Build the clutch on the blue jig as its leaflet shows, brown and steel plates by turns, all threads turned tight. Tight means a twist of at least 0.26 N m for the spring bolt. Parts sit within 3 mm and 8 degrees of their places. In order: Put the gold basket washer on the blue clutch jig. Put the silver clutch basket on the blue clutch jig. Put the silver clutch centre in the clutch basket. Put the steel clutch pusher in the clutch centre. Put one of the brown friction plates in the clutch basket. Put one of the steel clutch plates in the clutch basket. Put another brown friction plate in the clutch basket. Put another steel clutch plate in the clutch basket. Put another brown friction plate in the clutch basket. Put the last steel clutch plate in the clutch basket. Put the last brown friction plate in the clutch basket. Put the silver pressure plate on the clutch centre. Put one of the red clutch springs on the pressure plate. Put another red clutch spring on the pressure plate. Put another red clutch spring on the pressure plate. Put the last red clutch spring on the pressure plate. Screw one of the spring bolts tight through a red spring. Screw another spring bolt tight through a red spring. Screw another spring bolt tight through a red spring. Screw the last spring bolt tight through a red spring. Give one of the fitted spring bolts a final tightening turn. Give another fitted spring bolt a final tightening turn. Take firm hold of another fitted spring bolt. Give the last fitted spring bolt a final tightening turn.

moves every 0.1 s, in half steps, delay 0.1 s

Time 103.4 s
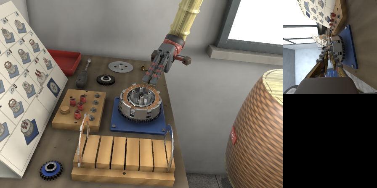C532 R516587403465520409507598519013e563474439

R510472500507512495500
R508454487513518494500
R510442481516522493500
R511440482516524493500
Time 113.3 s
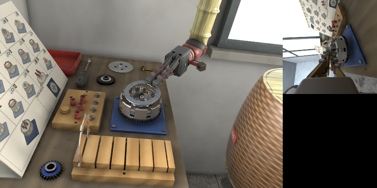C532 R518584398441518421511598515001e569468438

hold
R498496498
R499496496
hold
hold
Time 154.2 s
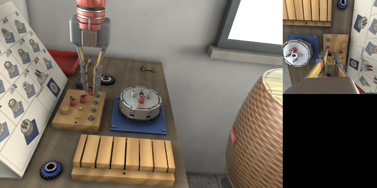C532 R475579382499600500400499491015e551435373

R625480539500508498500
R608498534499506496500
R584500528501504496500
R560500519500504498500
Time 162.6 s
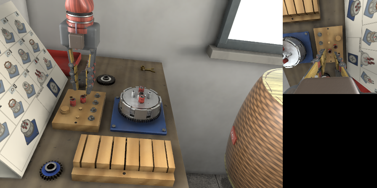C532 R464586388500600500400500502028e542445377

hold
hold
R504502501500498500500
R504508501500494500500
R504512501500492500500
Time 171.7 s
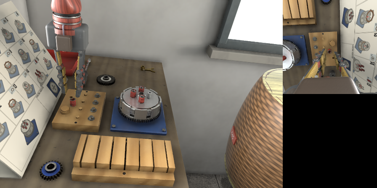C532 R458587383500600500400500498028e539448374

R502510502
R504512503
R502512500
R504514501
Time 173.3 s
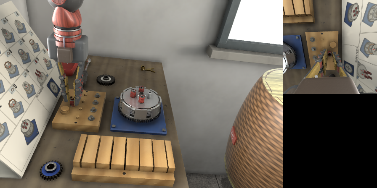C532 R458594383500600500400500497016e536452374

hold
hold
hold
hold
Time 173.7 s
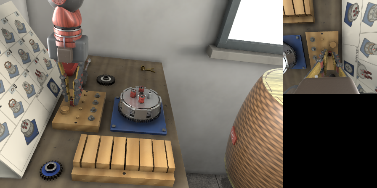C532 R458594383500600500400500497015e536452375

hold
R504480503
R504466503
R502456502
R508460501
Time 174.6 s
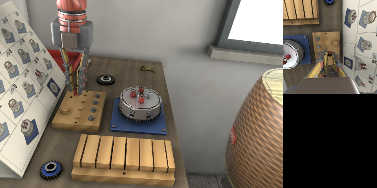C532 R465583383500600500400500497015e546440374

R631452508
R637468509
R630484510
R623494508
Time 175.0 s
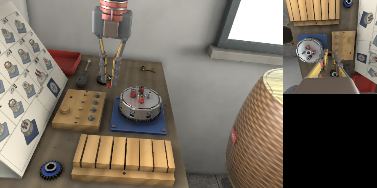C532 R488575384499600500400499497015e561428374

R604498507
R584498505
R560500505
R538500503
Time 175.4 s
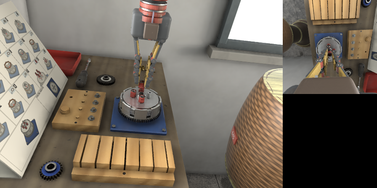C532 R509574385499600500400499497015e574422374

R518498501
R508498501
hold
hold
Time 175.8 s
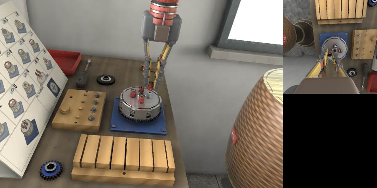C532 R514574385500600500400500497015e576420374

R504504503
R504512503
R504514503
R502512502
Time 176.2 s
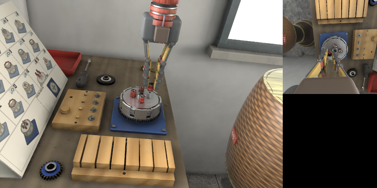C532 R514576386500600500400500497015e574422375

R502510500
R504508501
hold
hold
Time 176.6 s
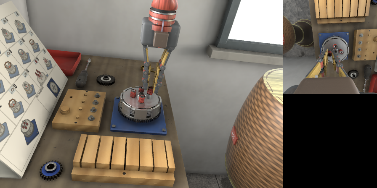C532 R514579386500600500400500497015e573423375

hold
R502498502
R502500502
R502502502
hold
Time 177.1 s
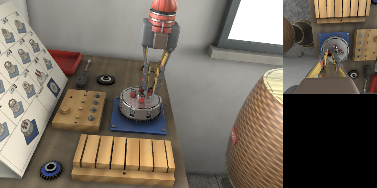C532 R514579386500600500400500497015e573423375

R504502501
hold
R504502503
R502500502500500500510
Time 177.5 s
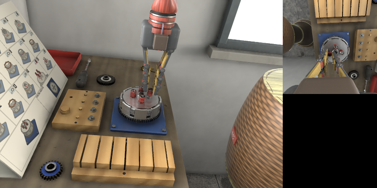C532 R514580386500600500400500497015e572423375

hold
hold
hold
hold
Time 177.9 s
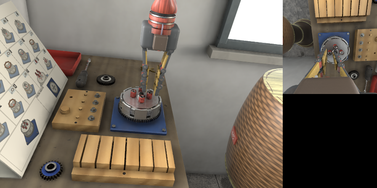C532 R514580386500600500400500497025e572423375

R502498500
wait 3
R504488503
R500478500500498500491
R481478492500484500500
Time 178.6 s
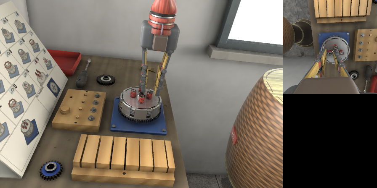C532 R514580386500600500400500497025e572423375

R459486482500466500500
R426494470500444500500
R406496460500428500500
R393498454500420502500
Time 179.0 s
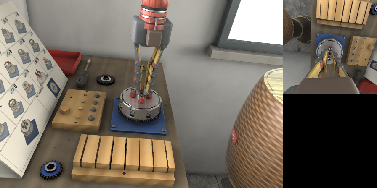C532 R506577382500600500403500475016e569424373

R395504454498418502500
R410522461498428502500
R426542470500442502500
R447552478500458502500
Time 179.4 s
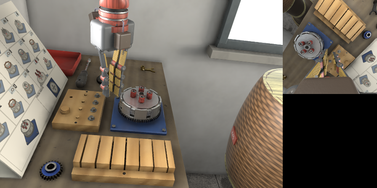C532 R484579373501600500431501428016e556432369

R464548485500470502500
R479534492498480502500
R491520496500488502500
R496508499
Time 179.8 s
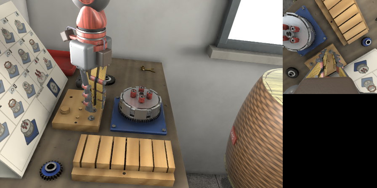C532 R475590369501600500451501413016e545442367

hold
hold
Re487498502
hold
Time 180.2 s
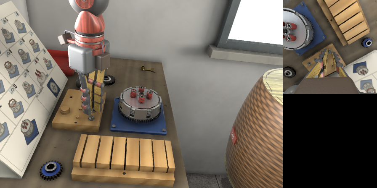C532 R474591369500600500452501412016e545442367

hold
R502502500498500502500
R504508501
R504512503
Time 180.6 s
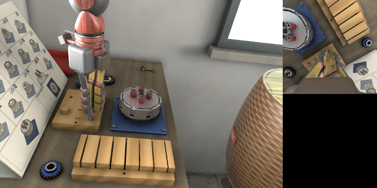C532 R474591369500600500452500412016e544442367

R502510502
R502512502
R502512500
R504512501
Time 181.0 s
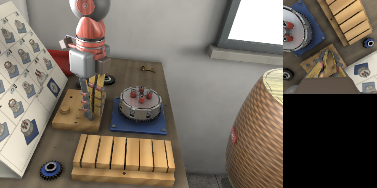C532 R474594369500600499452499412016e543444367

R502512500
R502510502
R502508502
hold
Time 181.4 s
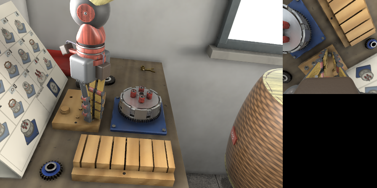C532 R475598369500600500452499412016e542446367

hold
R502504502500500500492
R502504502500500500492
R502504502500500500492
hold
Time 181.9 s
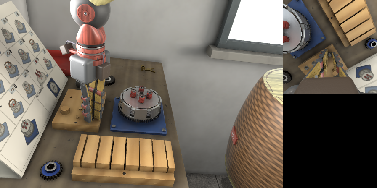C532 R475598369500600500452499412016e541446367

R502504500500500500489
hold
hold
hold
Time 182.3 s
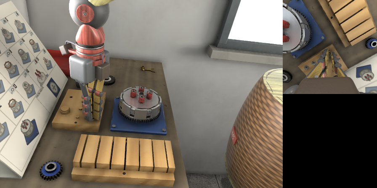C532 R474598369500600500452500412008e541446367

hold
hold
hold
hold
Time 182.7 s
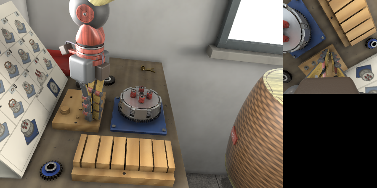C532 R474598369500600500452500412007e541446367

hold
hold
R504482501
R506458501
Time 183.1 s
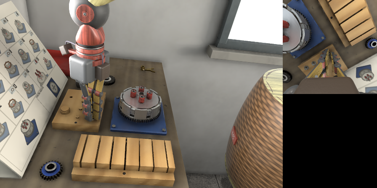C532 R474598369500600500452500412006e541446367

R517432505
R535420510
R565418520
R590420529
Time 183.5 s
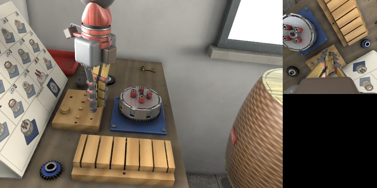C532 R481583371499600500452499412006e553434368

R608442534
R610466534
R596488530
R575496524
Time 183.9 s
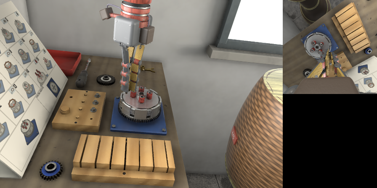C532 R500575376499600499452499412006e566425370

R548504515
R527510507
R511508504
hold
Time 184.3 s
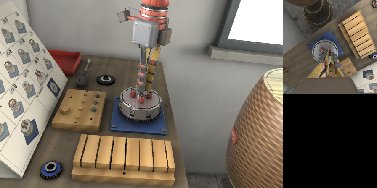C532 R508576379500600500452500412006e571423372

hold
hold
R502500500
R502504500
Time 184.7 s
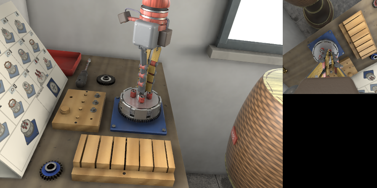C532 R508577379500600500452500412006e571423372

R502508500
R502510502
R502508502
hold
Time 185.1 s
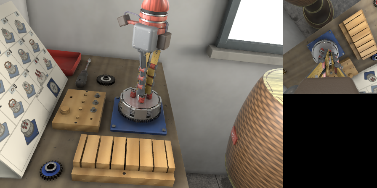C532 R508579379500600500452500412006e570423372

hold
hold
R504500501
R504504501500508500500
R502504502500546500500
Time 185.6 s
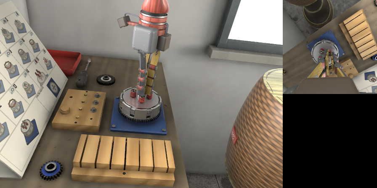C532 R508579379500600500452500412006e569424372

R502500502500588500500
R502500502500612502500
R502500502500618500500
R502500502500620500500
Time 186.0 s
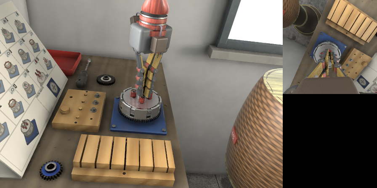C532 R508580379499600500410500455006e569424372

R501500504500618500500
R503500505500618502500
R503500505500618502500
R504500503500620500500
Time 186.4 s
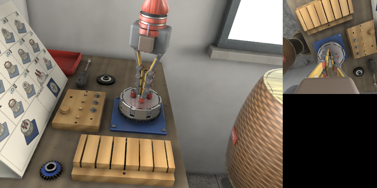C532 R508580379499600500407499536006e569424372

R504500503500620500500
R504500503500618500500
R504500503500618500500
R504500503500618500500
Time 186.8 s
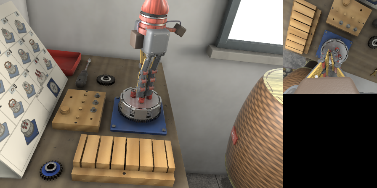C532 R508580380500600501464499593006e569424372

R504500503500618500500
R504500503500618500500
R504500501500620500500
R504500501500620500500
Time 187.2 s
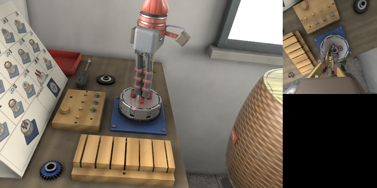C532 R509580380501600500545499589006e569425372

R504500501500618500500
R504500501500618500500
R504500501500618500500
R504500501500620500500
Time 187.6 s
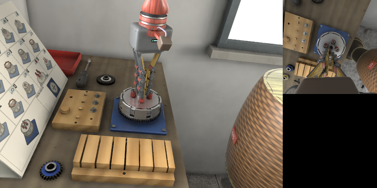C532 R509580379501600500596499527006e569425372

R504500501500620500500
R504500501500618500500
R502500500500618500500
R502500500500618500500
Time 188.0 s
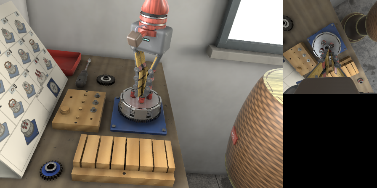C532 R509580379500600500585499447006e569425372

R502500500500612500500
R502500500500572500500
R504500501500530500500
hold
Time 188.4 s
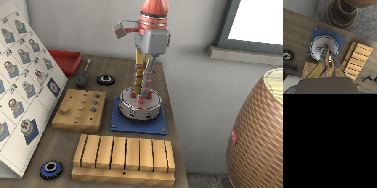C532 R509580379500600499537499407006e569425372

hold
R504500501500500500510
R504500501500500500508
hold
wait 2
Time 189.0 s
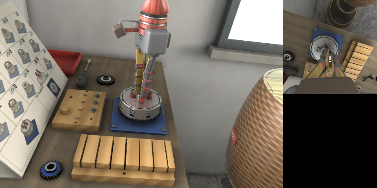C532 R509580379500600500536500407008e570425372

hold
R504500503500492500500
R501494504500450500500
R501488504500406500500
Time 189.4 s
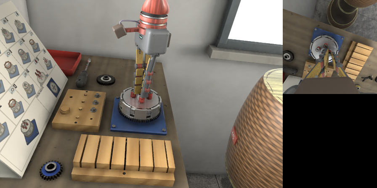C532 R509580379500600500541500409014e570425372

R502484502500382500500
R504486501500378500500
R506490503500376500500
R504496503500376500500
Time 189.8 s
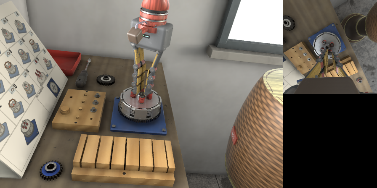C532 R509578379500600500594500467014e571424372

R502498502500376500500
R502498502500376500500
R502496502500376500500
R502496502500376500500
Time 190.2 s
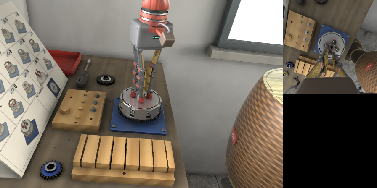C532 R509578379500600500579500561014e571424372

R502496502500378500500
R502498502500378500500
R502498502500376500500
R502498502500376500500
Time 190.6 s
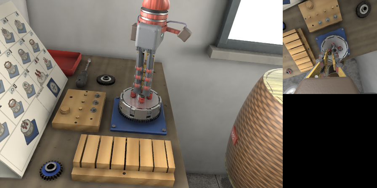C532 R508578380500600500516500599014e571424372

R502496502500376500500
R502496500500376500500
R502496500500376500500
R502498500500378500500
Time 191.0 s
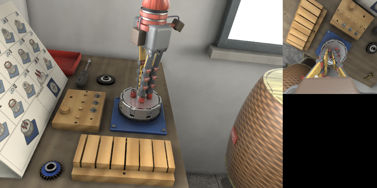C532 R508578380500600500434500575014e571424372

R500498500500378500500
R502500500500376500500
R502502500500376500500
R502504500500376502500
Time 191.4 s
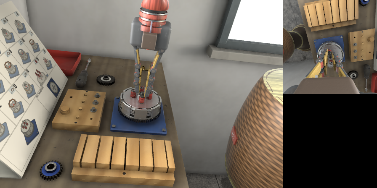C532 R508578379500600500401500487014e571424372

R502504500500376502500
R504504501500384500486
R504502501500426500500
R502498500500470500500
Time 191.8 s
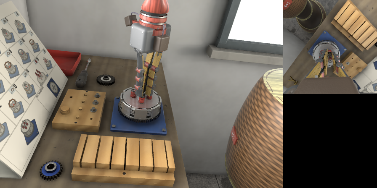C532 R508579379500600500434500425014e570425372

R502496502
hold
hold
hold
